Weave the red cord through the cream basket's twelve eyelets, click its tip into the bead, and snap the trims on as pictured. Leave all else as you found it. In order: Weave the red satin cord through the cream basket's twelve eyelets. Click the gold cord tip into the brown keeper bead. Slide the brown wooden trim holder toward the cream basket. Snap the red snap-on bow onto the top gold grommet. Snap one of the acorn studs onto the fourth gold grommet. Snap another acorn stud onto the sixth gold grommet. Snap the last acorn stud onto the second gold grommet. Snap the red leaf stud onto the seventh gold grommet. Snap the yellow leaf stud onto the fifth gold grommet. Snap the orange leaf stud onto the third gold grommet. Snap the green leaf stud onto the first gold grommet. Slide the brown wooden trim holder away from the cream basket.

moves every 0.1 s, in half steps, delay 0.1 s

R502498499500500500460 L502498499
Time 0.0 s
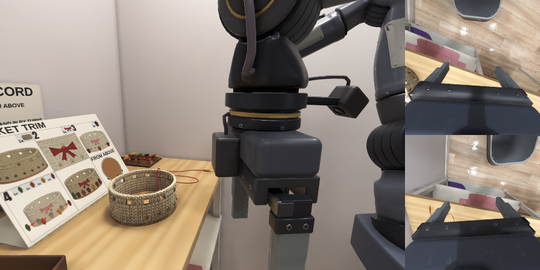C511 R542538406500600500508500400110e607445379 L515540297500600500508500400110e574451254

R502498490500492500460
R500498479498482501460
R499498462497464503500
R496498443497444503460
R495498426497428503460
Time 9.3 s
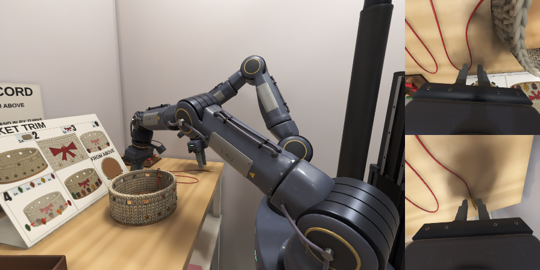C511 R501581470520598502542490590022e551477454 L435581435477597510459500409022e499512370

L503500497
hold
R502500499 L502500499
R504502499 L500500500500500497500
R507504499 L500504503
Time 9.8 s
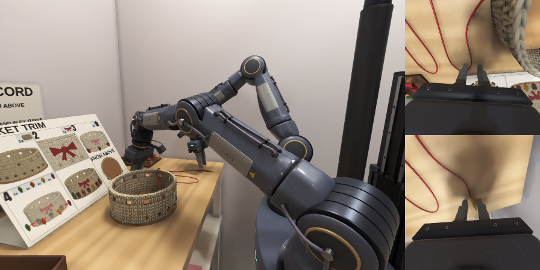C511 R501581470520598502542490590022e551477454 L435581436478597510459500409022e499513370

R507506499 L498506504500500497500
R507508499500502500500 L498510504499500498500
R506510498 L498510501499498498500
R503512497 L500512500
R500516497 L502514499
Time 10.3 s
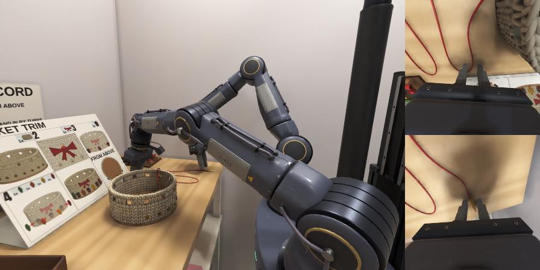C511 R502584471520598502543490590022e550478455 L434584437479597509459500409022e498518372

R500516497 L502516496
R502512499 L502512496
R502508499501500502478 L502506499500500500478
L502504499
hold
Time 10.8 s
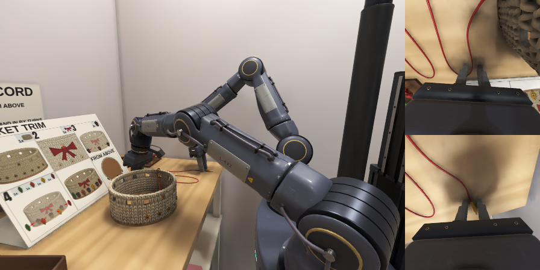C511 R502586470519598502543490590022e549478455 L434586437479597509459500409022e498519373

hold
hold
hold
hold
hold
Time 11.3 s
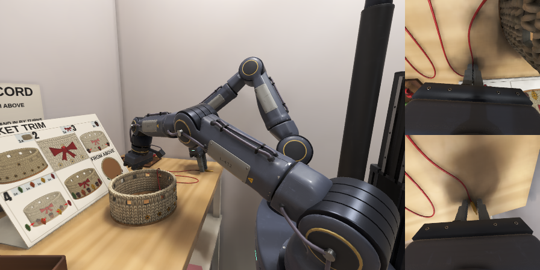C511 R502586470519598501543491590010e549478455 L435586437479597510459500409001e498519373

hold
hold
hold
hold
R505498503 L500496494
R505486503 L505480493501500504500
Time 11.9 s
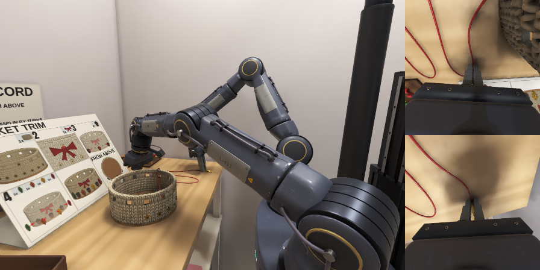C511 R502586470520598502543490590007e549478455 L435586437479597509459500409001e498519373

R504468499 L512454495504500507500
R502452496 L518424493505500512500
R502448496 L518412490505500512500
R499454496 L521402490506502513500
R495462491499504498500 L518410487505502509500
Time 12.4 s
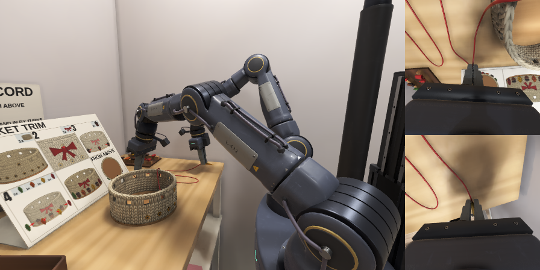C511 R502576470520598502543490590007e555475453 L438568435470595513459500409001e504501367

R490464485499508498500 L517416486504500507500
R482464476500514500500 L514430473501502502500
R476466465501518502500 L512436456498510494500
R469466458500522500500 L509440430494520490500
R466466453500524500500 L512444409490528485500
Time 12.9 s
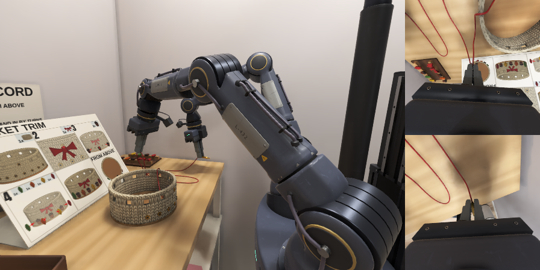C511 R497567464520598499554490583007e554474451 L442550426472595515452500412001e508490356

R463468450500526500500 L514446389487534482500
R462470449500526500500 L516448382486536480500
R458472447500528500500 L514450378483538480500
R459472448500528500500e471506478 L514456381482538481500
R462476449500528500500 L512464393483536483500
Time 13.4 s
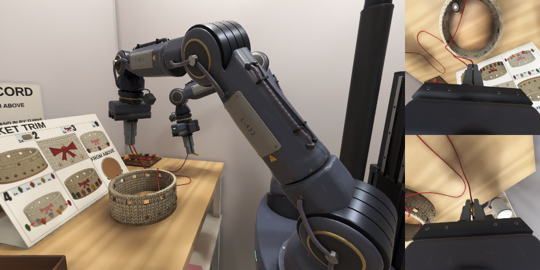C511 R486559450519598494574489567007e548475447 L445536396492599508426500433001e507482337

R466478453500526500500 L512472412484530487500
R469482458500522500500 L510482437488522492500
R475486464500518500500 L507494465493510495500
R480488470500516500500 L504518486
R486492480500512500500 L506546500497498500500
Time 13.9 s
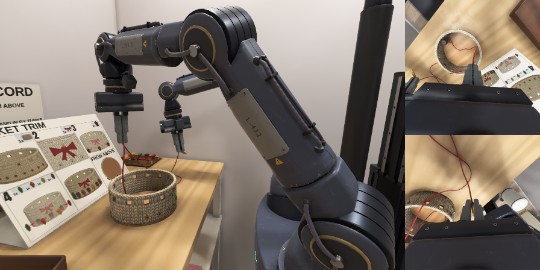C511 R478555440518598491585489551007e543476443 L447534382500600501416500445001e507481331

R494494490 L506574508497496500500
R497498497 L505590512500494500500
L503598513500492500500
L505598512500492500500
L502582509501494502500
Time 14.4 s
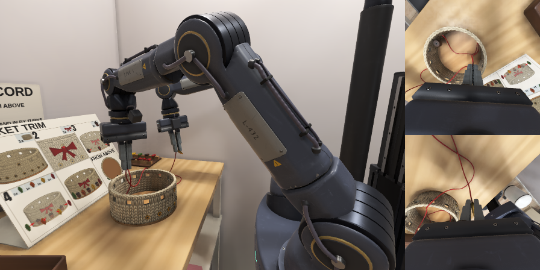C511 R477554439518598490586489549007e542477442 L448557385500600499419500441001e504484333

L502560506501496502500
L503536503
L503514500500498500500
hold
hold
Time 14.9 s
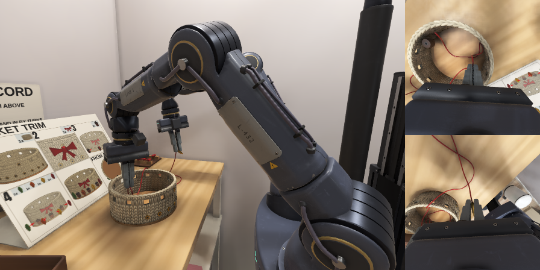C511 R477554439518598490586489549007e542477442 L448566386500600500421500439001e502485334

hold
hold
L502498499500500500518
hold
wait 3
L506486495
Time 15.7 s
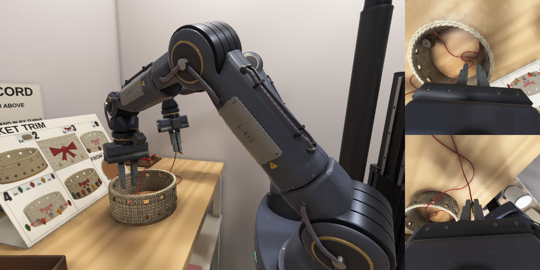C511 R477554439518598490586489549007e542477442 L448566386500600499421500439019e502485334

R503498497 L512470490
R500498487498498501500 L521462482
R492498472497496503500 L527462477503500500500
R485500448496492501500 L542474472508498506500
R479502426493488501500 L556490471515494511500
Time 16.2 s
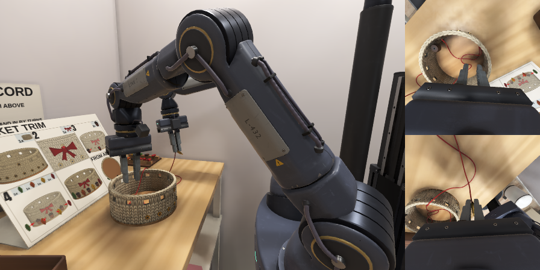C511 R476554435518598489585490551007e541477441 L452559382499600501421500439019e509479327

R474502404490484501500 L575496468525488521500
R468502394488482502500 L588498470535484528500
R467504387488480502500 L589500472536482533500
R467506389490482501500 L579502475531484531500
R469508395490482501500 L558506485524490522500
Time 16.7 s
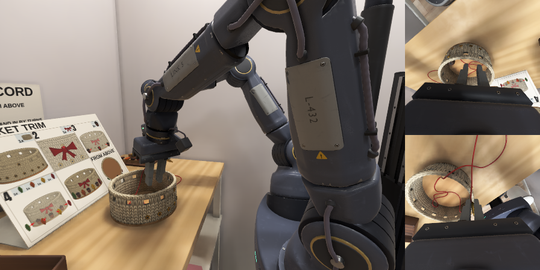C511 R468555409520597483576496565007e530482433 L472558375475594524429499429019e535468305

R472508405490484501500e455528457 L533510493513496510500
R480510433492488499500e467522465 L512526498504498502500
R487512453494492500500 L504546499
R493518477 L503550500
R498532491498498501500 L503542500
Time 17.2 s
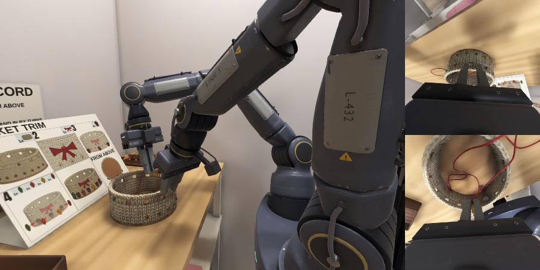C511 R462559389522595480568500573007e521487425 L478566373467589531432501427019e536468304

R503544500 L503524500
R504554502
R501552502
R500540500
R503520500
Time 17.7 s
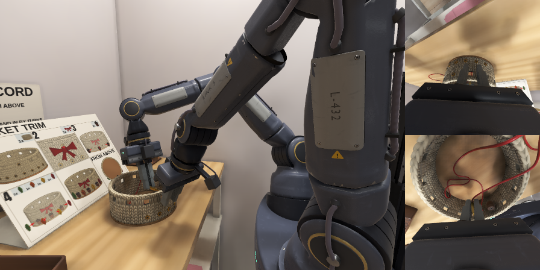C511 R461571389522595479568500573007e518490426 L478570373467589531432500427019e534468306

R503506500
hold
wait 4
R501500502 L503500503
hold
hold
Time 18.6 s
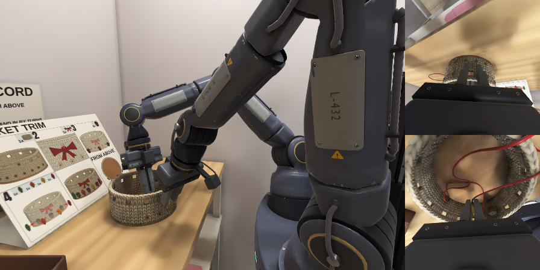C511 R461573389522595479568500573007e518490426 L478570374467589531432500427019e534468306

R503498500
hold
R504496499
R509496495 L501500502
R514494491 L500500503
R518494487 L497502505
R520494483 L497502505
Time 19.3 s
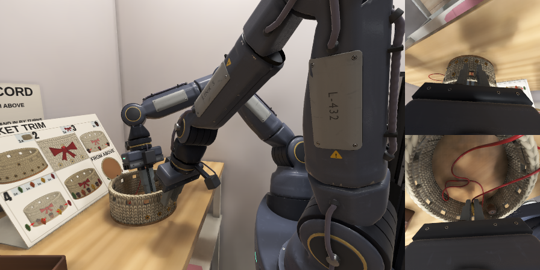C511 R463572388522595479568500573007e520489426 L478570374467589531432501427019e533468307

R523496481 L497502505
R524496479 L495502507
R524494479 L495504507
R520494483 L497502505
R515496487 L498500504
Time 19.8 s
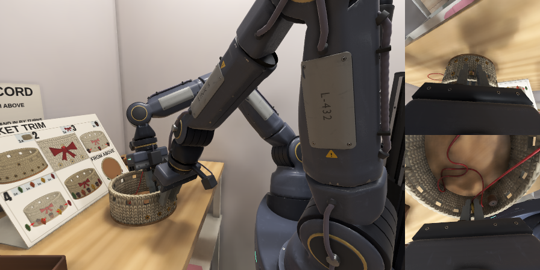C511 R469571383522595479568500573007e523486425 L476572376467589531432501427019e531469309

R511498491 L500500503498500501481
hold
hold
hold
hold
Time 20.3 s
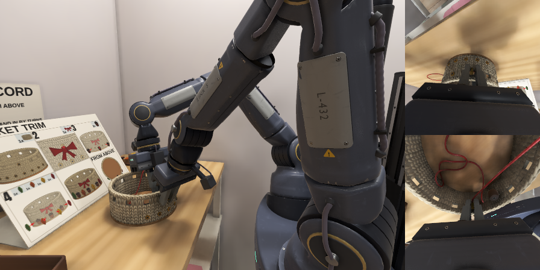C511 R470571381522595479568500573007e523485425 L476572376466589531432500427007e531469310

hold
R503498500500500500510
hold
hold
hold
hold
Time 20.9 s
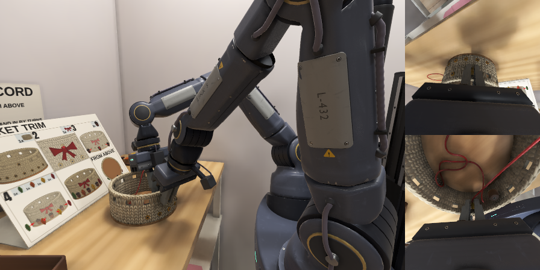C511 R470571381522595479568500573017e523485425 L476572376466589531432500427007e531469310

R503500500
R501492502499500498500 L504500499501500502500
R495476504494500492500 L512500492504500505500
R491460508490500488500 L521500485508500509500
R489454512488500486500 L529502475509500511500
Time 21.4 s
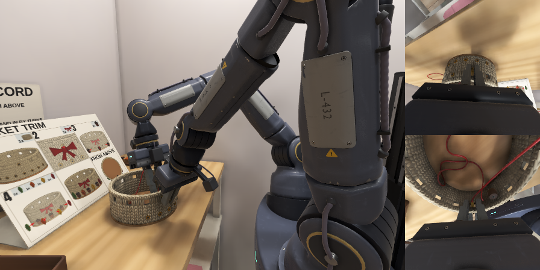C511 R469566382527593475568500573017e522487426 L478572374463587533432500427007e534468308

R494462515491504492515 L529502475511500509500
R505478522501516502500 L522500479508502506500
R517492530513530512500 L514500483503508503500
R529498538524548519500 L506498485500518500500
R536496543532560520500 L501498486500526500500
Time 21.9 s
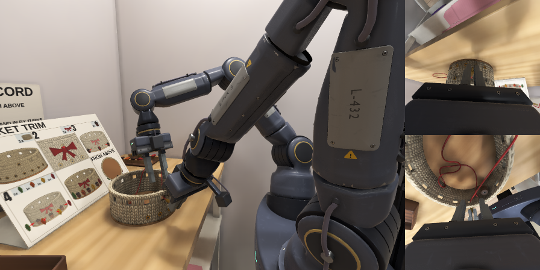C511 R471562389517595476582500557032e531480430 L483572369462583540427500431007e539468301

R539496540537564519500e583448477 L498496488500530500500
R537498537536560514500 L499496493500532500500
R529498528528546508500 L500496494500526500500
R518498519518530503500 L500498497500518500500
R511498509510514502500
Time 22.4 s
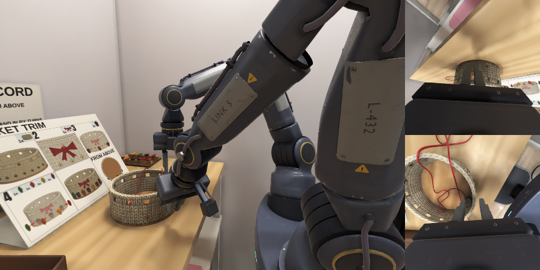C511 R479561397500600498599500514032e546471425 L482572367472583548414500450007e536471294

hold
hold
hold
hold
L503498500
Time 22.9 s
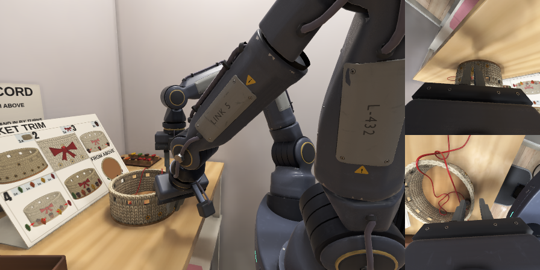C511 R480561398500600500599501513032e546471425 L482572367473583548413500451007e536471294

hold
R502504499
R502516499
R503528500
R503532500
R503528500500500500468
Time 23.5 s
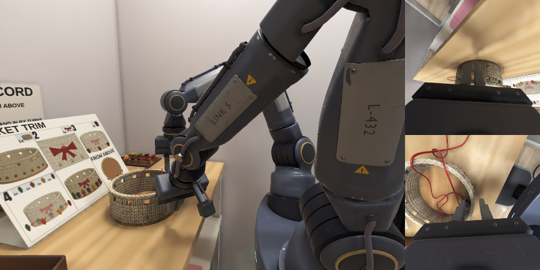C511 R480566397500600500599500513032e544472424 L482572367473583548413500451007e536471294

hold
hold
hold
hold
hold
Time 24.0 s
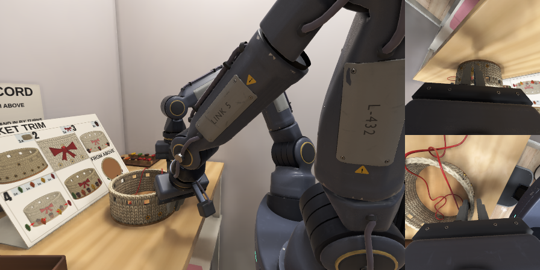C511 R480568397500600500599500513010e544472424 L482572367473583548413500451007e536471294

hold
hold
L506496495497500500500
L514492483492496496500
L519482463483492496500
L520466436471494496500
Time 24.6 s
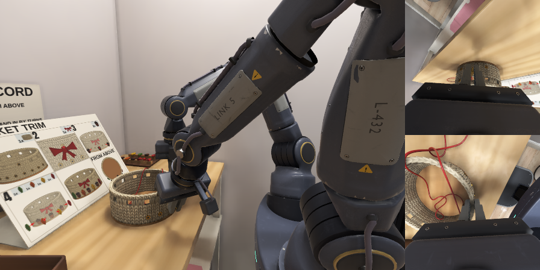C511 R480568397500600500599500513010e544472424 L484570363474587543414499448007e541470293

L510454413463500500500
L490446404464512510500
L472442405466520516500
L467432408469524519500
L468424412471522519500
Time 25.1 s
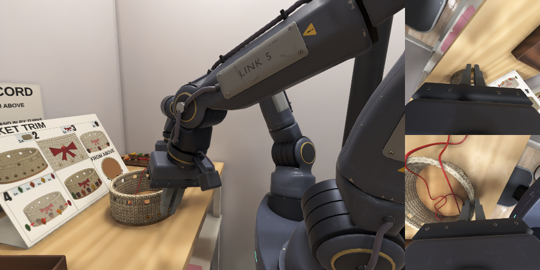C511 R480568397500600500599500513010e544472424 L481556339468593518411477462007e560470289

L474420420474520519500
L478414424474520519500
L483406428477518519500
L491404434480514517500
L501402439481512518500
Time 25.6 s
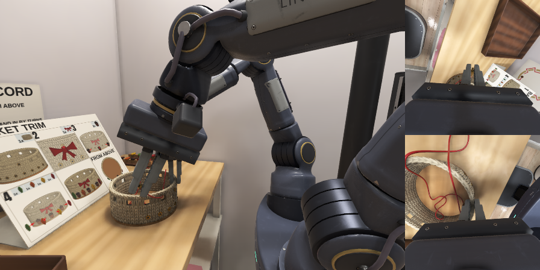C511 R480568397500600500599500513010e544472424 L476533320455589505412456484007e574473287

L506400442481512518500
L513400447483510517500
L519398448484510519500
L527398448486508520500
L534402450487506519500
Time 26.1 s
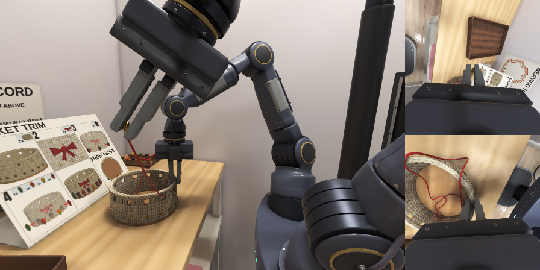C511 R480568397500600500599500513010e544472424 L479506305441580498420440500007e587478284

L541404455488506520500e544524497
L548406457488506520500e546526495
L555410459488506520500e543528492
L560412460491506521500
L566414460491506521500
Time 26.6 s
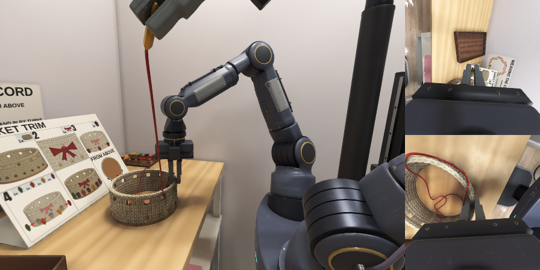C511 R480568397500600500599500513010e543472424 L492482293427568494432427511007e598486282

R501500502 L569416460492504522500
R501502504503502500500 L573418459492502522500
L579422460492504522500
L582430464492504522500
L584440466492504522500
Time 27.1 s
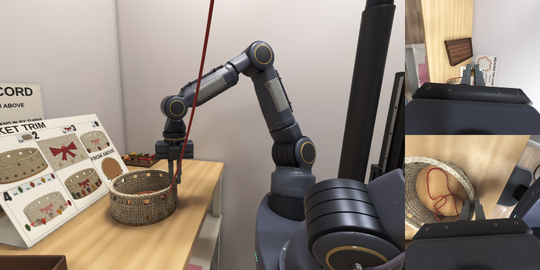C511 R480568397500600500599500513010e543472424 L512461283414551493448416519007e607494279

L579450470494502521500
L563464475496502517500
L547476484496500511500
L526488494498500507500
L512494498
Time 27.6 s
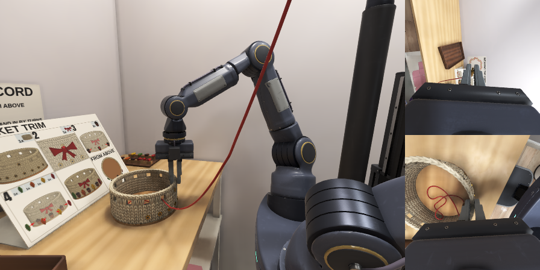C511 R480568397500600500599500512010e543472424 L527453277408539493460411523007e612501278

hold
hold
hold
hold
hold
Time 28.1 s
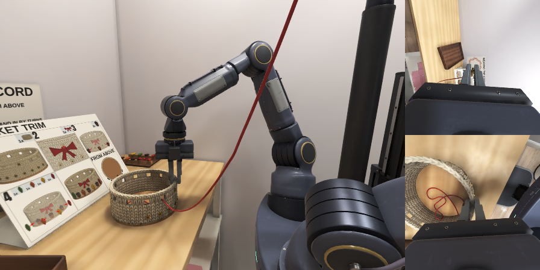C511 R480568397500600500599500512010e543472424 L527452277408539493461411523007e612501278

R500500503 L500498503
hold
L500498503
R498502501
hold
hold
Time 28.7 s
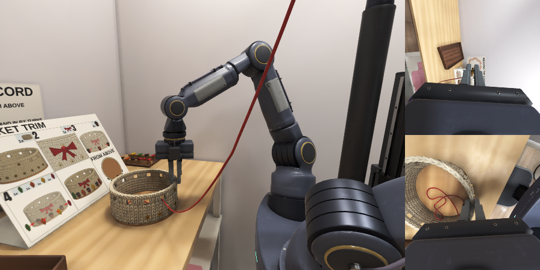C511 R480568397500600500599500513010e543472424 L527452277408539493461411523007e612501278

R496502511500488500500 L486510509502500496500
R492502522500476500500 L469524516502498490500
R490502535500460500500 L441542529503496485500
R485502544500446500500 L420558539506496479500
R476502552500434500500 L410568545508496475500
